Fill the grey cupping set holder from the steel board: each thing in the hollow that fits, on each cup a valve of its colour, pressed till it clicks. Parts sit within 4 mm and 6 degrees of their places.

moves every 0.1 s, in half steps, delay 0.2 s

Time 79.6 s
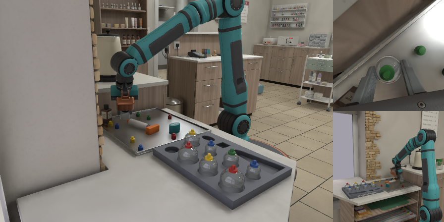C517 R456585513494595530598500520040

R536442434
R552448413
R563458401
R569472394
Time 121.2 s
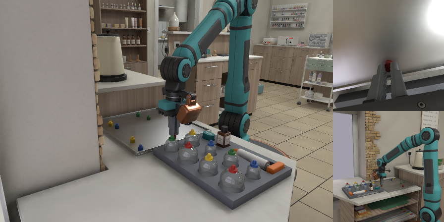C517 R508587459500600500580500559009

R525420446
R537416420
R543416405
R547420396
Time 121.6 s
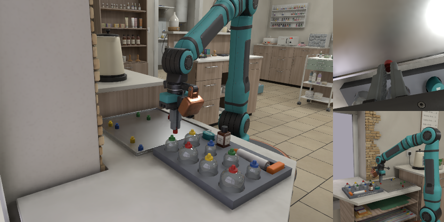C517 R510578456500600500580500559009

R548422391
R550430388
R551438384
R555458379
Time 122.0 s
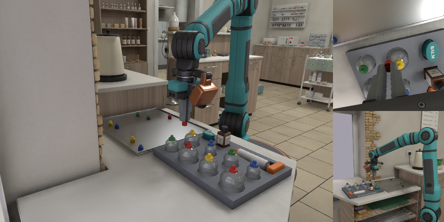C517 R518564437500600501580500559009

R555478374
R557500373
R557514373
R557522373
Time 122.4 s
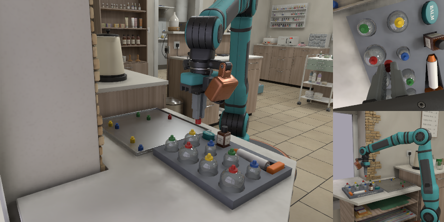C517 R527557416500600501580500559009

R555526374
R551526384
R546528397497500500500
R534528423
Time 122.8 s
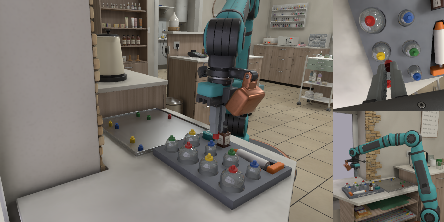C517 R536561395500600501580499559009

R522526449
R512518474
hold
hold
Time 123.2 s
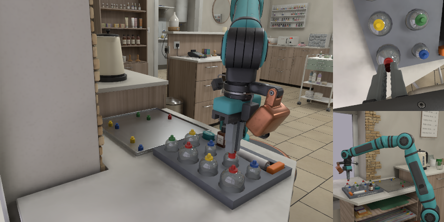C517 R541566383500600500581500559009

hold
hold
R502502501
R502506501
R502512501
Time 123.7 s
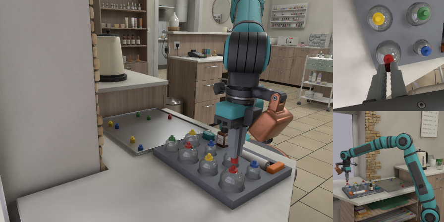C517 R541567382500600500580500559009

R500516503
R500522503
R500526503
R500528503
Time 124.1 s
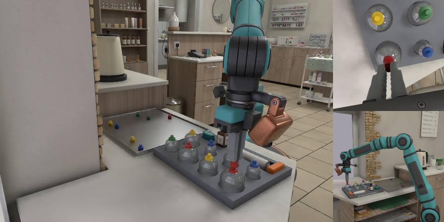C517 R542570382500600500580500559009

R500528503
R502530501
hold
hold
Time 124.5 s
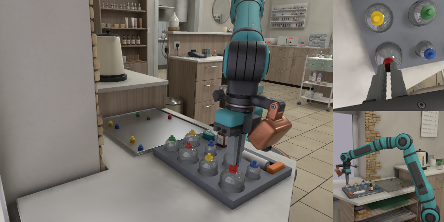C517 R541572382500600499580501559009

R500512503
R500502503
R500492503
R500486503
hold
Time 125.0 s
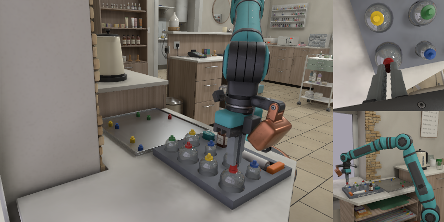C517 R541572382500600500580500559009

R502486504
hold
hold
hold
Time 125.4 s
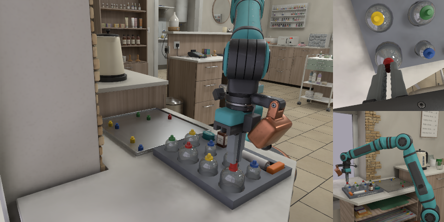C517 R542570382500600500580500559009

R502502501
R502506501
hold
R500502503500500500514
hold
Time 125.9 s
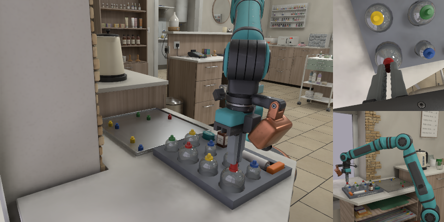C517 R542571381500600500580500559009

hold
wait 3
R500478503
R496458505
R478444523
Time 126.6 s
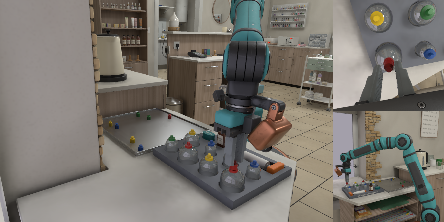C517 R542571382500600500580500559023

R454442543
R430456565
R415474579500500500505
R403488588
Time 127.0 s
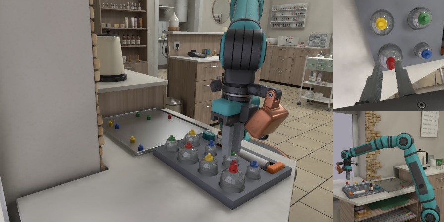C517 R537563386500600500580500559023

R401494591
R399500592
R401504591
R401514591
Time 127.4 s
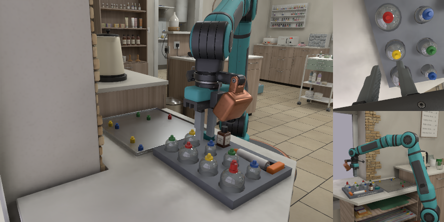C517 R521562399500600500580500559028

R402522589
R403532587
R404542586
R405548584
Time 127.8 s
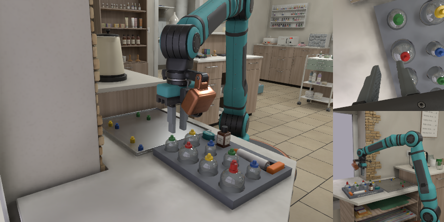C517 R505564414500600499580500559028

R409552582
R417554575
R430554565
R452550544
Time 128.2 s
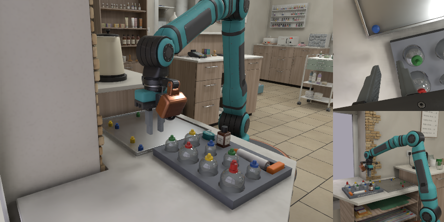C517 R489573427500600500580500559028

R474544525
R490530513
hold
hold
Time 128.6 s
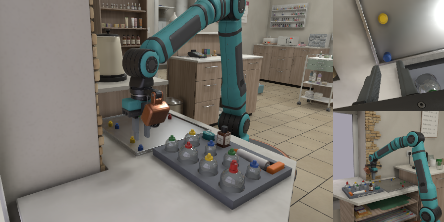C517 R482581434500600500580500559028

hold
hold
R500506503
R500516503
R499522502
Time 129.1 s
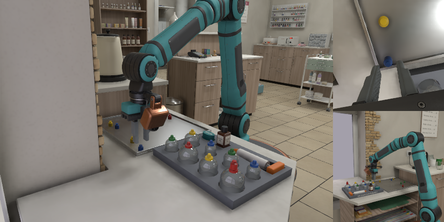C517 R481583434500600500580500559028

R499522502
hold
R502506501
hold
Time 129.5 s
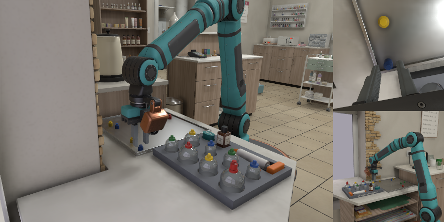C517 R481586434500600500580500559028

R502498501500500500472
hold
hold
hold
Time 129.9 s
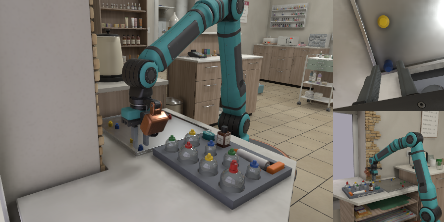C517 R481587434500600500580500559010

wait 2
R504478501
R514460495
R537442483
R565436469
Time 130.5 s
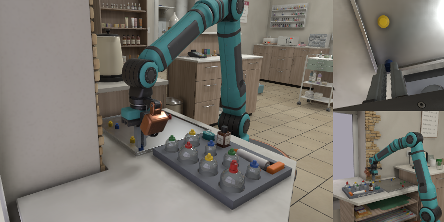C517 R481586434500600500580500559009

R589434454
R601434448
R609438444
R612440443
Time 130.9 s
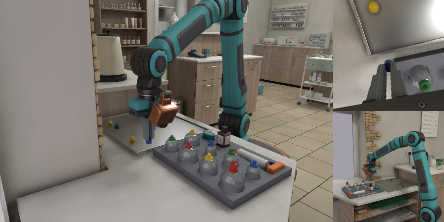C517 R492576428499600500580500559009

R616448441
R617458439
R620474439
R622488439
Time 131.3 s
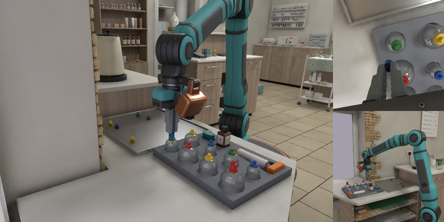C517 R510567419499600500580500559009

R624500437
R623506437
R624510437
R621512437
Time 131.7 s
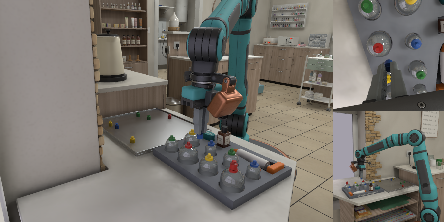C517 R530565408499600500580500559009

R613512442
R601510448
R579512461
R556514472
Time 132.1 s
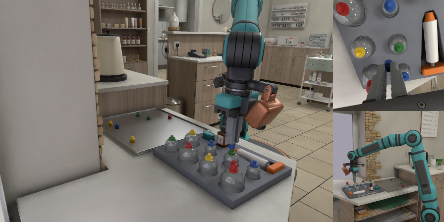C517 R549567398499600501580500559009

R532510484
hold
hold
hold
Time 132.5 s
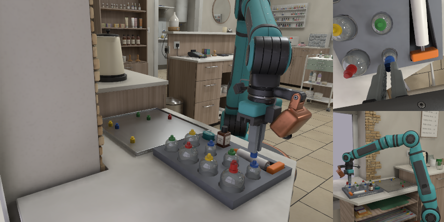C517 R558570393500600500580500559009

hold
R502502504
R500506503
R500512503
R502516501
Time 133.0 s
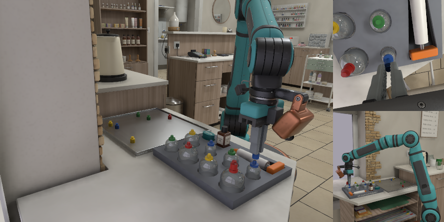C517 R558570393500600500580500559009

R502522501
R502526501
R500528503
R500528503
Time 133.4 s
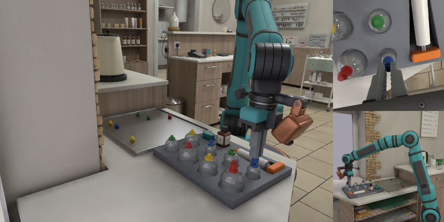C517 R558573393500600500580500559009

R500530503
hold
hold
hold
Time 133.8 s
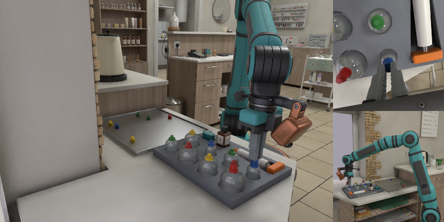C517 R558574393500600499580501559009

R502514501
R502502501
R502494501
R502486504
R502486504
hold
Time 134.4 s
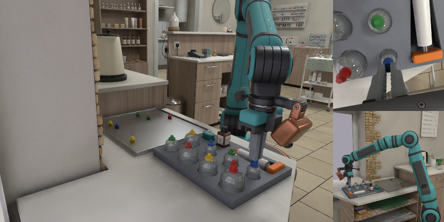C517 R558574393500600500580500559009

hold
hold
hold
R500500503
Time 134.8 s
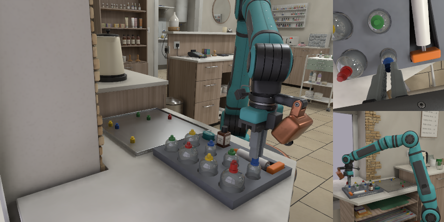C517 R558573393500600500580500559009

R500506503
hold
R502502501500500500514
R502498501
hold
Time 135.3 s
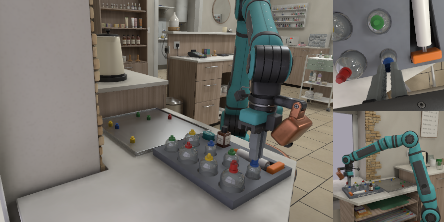C517 R558574393500600500580500559019

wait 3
R500478503
R496458505
R476444519
R448444536
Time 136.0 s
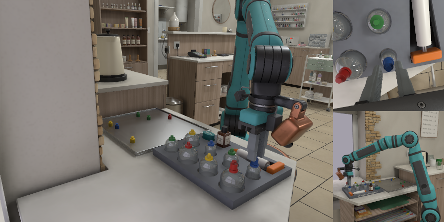C517 R558573393500600500580500559023

R421458556
R403472568500500500505
R394488573
R390494578
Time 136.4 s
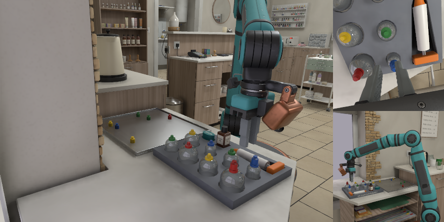C517 R552565397500600500580500559023

R389496577
R390498578
R390498578
R389498577
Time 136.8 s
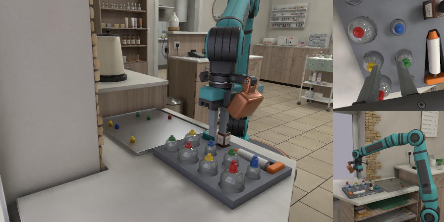C517 R534564409501600500580500559028

R387500578
R389504577
R390510578
R391516576
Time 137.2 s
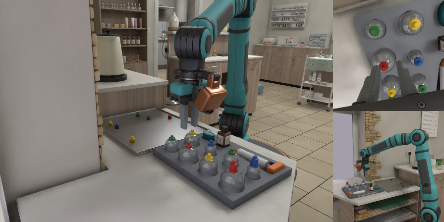C517 R513564423501600500580499559028

R391526576
R393534575
R394542573
R395546572
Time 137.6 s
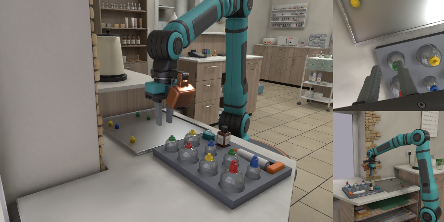C517 R497567434501600500580500559028

R404548566
R418548557
R443544540
R467542525
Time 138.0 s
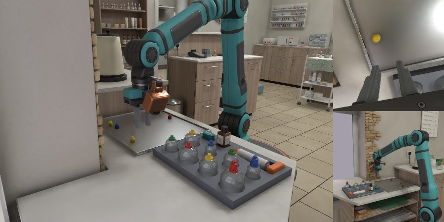C517 R478576446501600500580499559028

R486528512
hold
hold
hold
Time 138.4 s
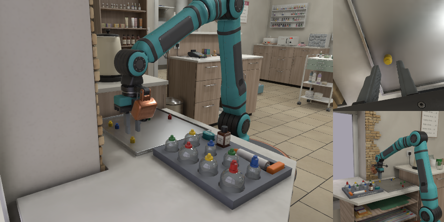C517 R473582450500600500580500559028

R500508503
R500518503
R500524503
R499522502
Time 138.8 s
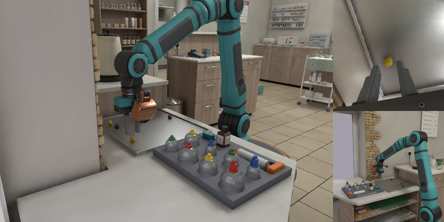C517 R473583450500600500580500559028

hold
R502506501
hold
R502498501499500502472
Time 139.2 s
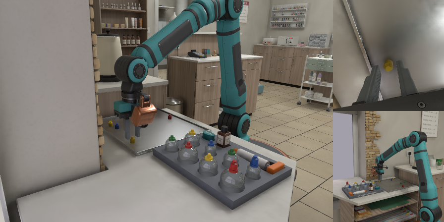C517 R472587450500600500580500559028

hold
hold
hold
hold
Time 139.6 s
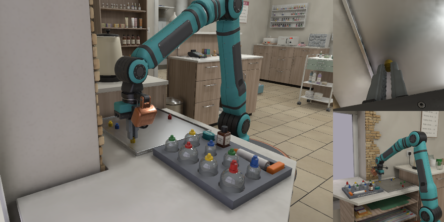C517 R472587450499600500580500559009

hold
R506480499
R513460492
R533442472
R556434452
R577434433
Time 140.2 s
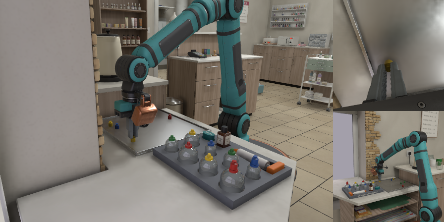C517 R474584449499600500580501559009

R590436422
R595440416500500497500
R597444412
R600454412
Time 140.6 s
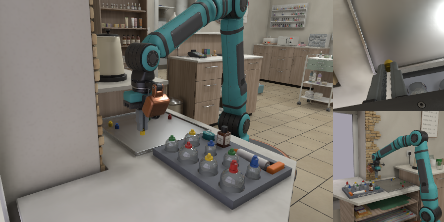C517 R486573438499600500580501559009

R602462409
R605476408
R606484407
R606492407
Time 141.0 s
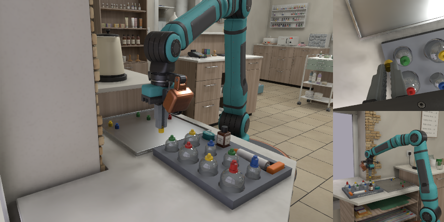C517 R502566423500600500580500559009

R605496408
R597498415
R586502424
R566508441
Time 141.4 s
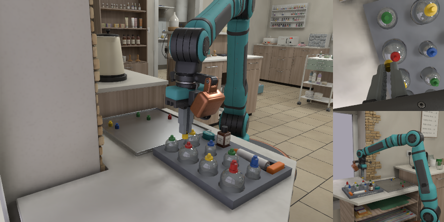C517 R519565408500600501580500559009

R546516462
R525512479
hold
hold
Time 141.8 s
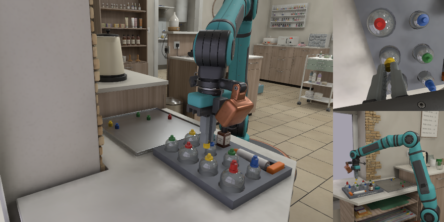C517 R529567398500600500580500559009

hold
hold
R500502503
R499508502
R499514502
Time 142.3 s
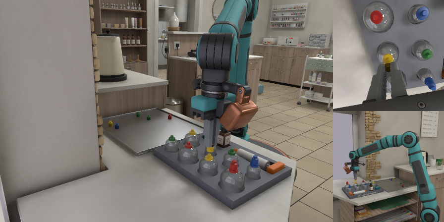C517 R530568397500600500580500559009

R499516502
R500522503
R500526503
R502528504
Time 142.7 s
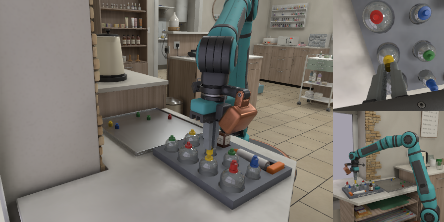C517 R530570397500600500580500559009

R502528501
R502528501
hold
hold
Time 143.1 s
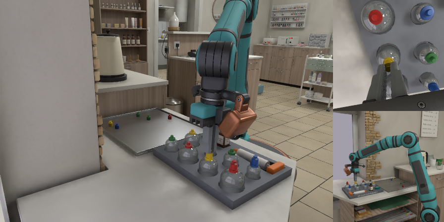C517 R530572397500600500580500559009

R502514501
R502502501
R500494503
R500486503
hold
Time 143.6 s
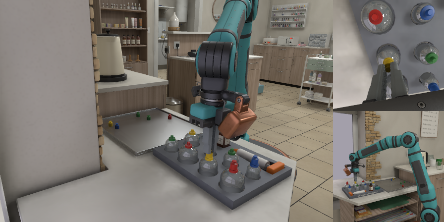C517 R530573397500600500580500559009

R502486504
hold
hold
hold
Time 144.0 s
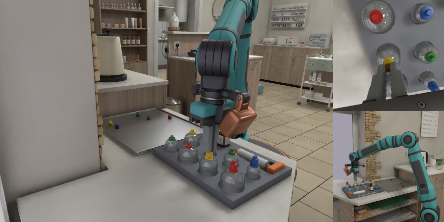C517 R530571397500600500580500559009

R502502501
R502506501
R500506503
R500502503499500502514
hold
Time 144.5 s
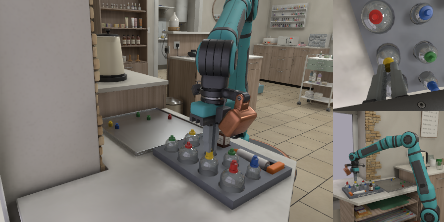C517 R530572397500600500580500559009

hold
hold
hold
hold
